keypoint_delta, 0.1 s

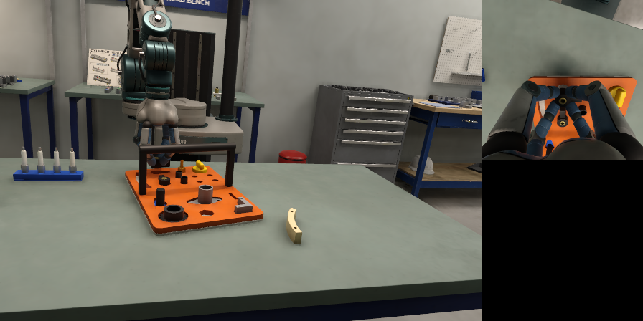R -200 290 919, 0 100 0, 95 0 -32, 21, tips 0 -20 156, 20 0 157, 0 20 157, -20 0 157. Base. Camera 347, 3 29 96, 100 -9 0

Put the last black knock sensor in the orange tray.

R501506500513500494486500504t500514493i479500489m500478488r522500488 B500500500
